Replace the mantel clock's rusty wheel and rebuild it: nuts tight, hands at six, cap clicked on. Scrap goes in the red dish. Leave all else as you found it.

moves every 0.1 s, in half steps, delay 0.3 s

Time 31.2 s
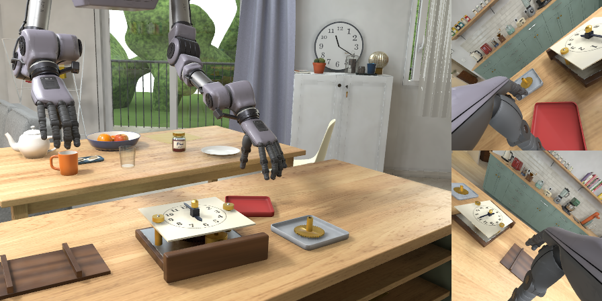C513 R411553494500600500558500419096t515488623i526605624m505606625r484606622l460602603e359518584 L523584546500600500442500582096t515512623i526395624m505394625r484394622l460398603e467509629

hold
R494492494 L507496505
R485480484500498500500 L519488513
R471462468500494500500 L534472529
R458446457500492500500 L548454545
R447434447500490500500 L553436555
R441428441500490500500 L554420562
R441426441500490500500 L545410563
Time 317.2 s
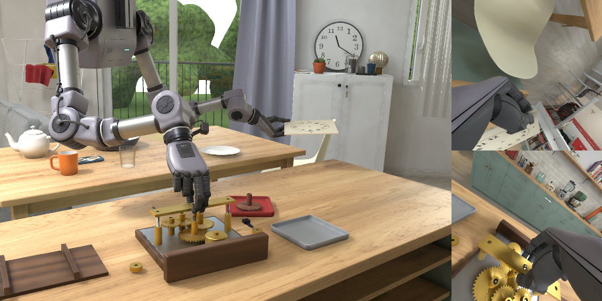C513 R485587482499600500546501411027t515525624i522567626m505567625r488542556l472540552e402557538 L565575688594478524478403494000t515460624i521448625m505447625r489446621l471447608e441567702

R500510500 Li497529482r500507497l498501500
R501510498 Li497529482r500507497l498502500
R501510498 Li497529482r500507497l498502500
R500510500 Li497529482r500507497l498502499
R500510500 Li497529482r500507497l498502499
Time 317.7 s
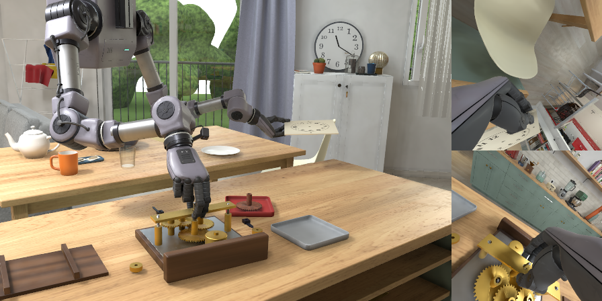C513 R485590482500600500546500411027t515525624i522567626m505567625r488542556l472540552e402557540 L565575688594478524478403494000t515460624i521448625m505447625r489446621l471447608e441567702

R500510500 Li497529482r500507497l498502500
R501510498 Li497529482r500507497l498501500
Li497529482r500507497l498501500
Li497529482r500507497l498502499
R502498501 Li497529482r500507497l498501500
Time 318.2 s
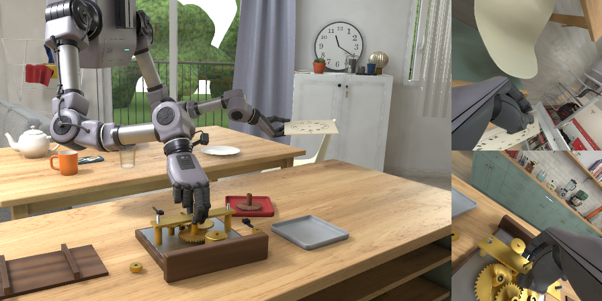C513 R485593482500600500546500411027t515525624i522567626m505567625r488542556l472540552e401558540 L565575688594478524478403494000t515460624i521448625m505447625r489446621l471447608e441567702

Li497529482r500507497l498501500
R500500500t502513497i499492498r500501500l500501499 Li497529482r500507497l498501500
R500500500t501505499i500497499m500498499 Li497529482r500507497l498502499
Rt500499500i500501500m500501500r500499500l500499500 Li497529482r500507497l498502499
Rr500499500l500499501 Li497529482r500507497l498501500
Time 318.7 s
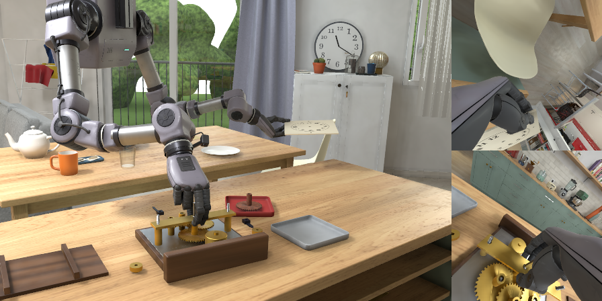C513 R485593482500600500546500411027t515525624i522567626m505567625r488542556l472540551e402558541 L565575688594478524478403494000t515460624i521448625m505447625r489446621l471447608e441567702

Ri500501500m500501500 Li497529482r500507497l498500500
Rt500499500i500501500m500501500 Li497529482r500507497l498501500
Rt500498500i500502500m500502500 Li497529482r500507497l498501500
Rt500494500i501506500m500505500r500500502l500500501 Li497529482r500507497l498501500
R500498500t500496500r500499505l500499504 Li497529482r500507497l498501500
R500484500t500498500r500499505l500499505 Li497529482r500507497l498502500
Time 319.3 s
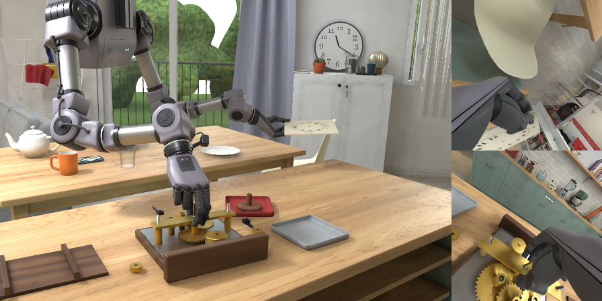C513 R485593482500600500546500411031t515522624i522569626m505569625r488542556l472540552e401558541 L565575688594478524478403494000t515460624i521448625m505447625r489446621l471447608e441567702

R502468501r500499506l500499505 Li497529482r500507497l498502500
R512458515500494500500r500499505l500499504 Li497529482r500507497l498502499
R525460532500484500500t501501500r500500504 Li497529482r500507497l498502499
R539464556500474500500 Li497529482r500507497l498501500
R552468576500466500500r500500501 Li497529482r500507497l498500500
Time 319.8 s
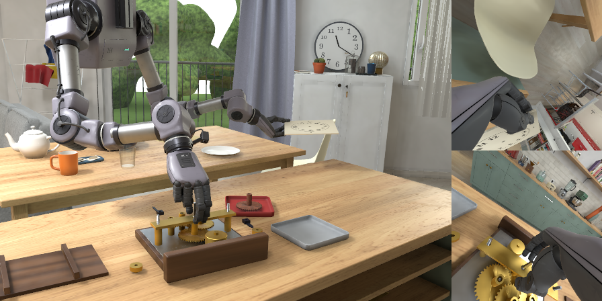C513 R485589482500600500546500411041t514518624i523575626m505574625r489540563l473538557e402557540 L565575688594478524478403494000t515460624i521448625m505447625r489446621l471447608e441567702

R560472587500462500500 Li497529482r500507497l498501500
R561476590500460500500 Li497529482r500507497l498501500
R561478590500458500500 Li497529482r500507497l498501500
R561482590502458501500 Li497529482r500507497l498502500
R561484590503460499500 Li497529482r500507497l498502499
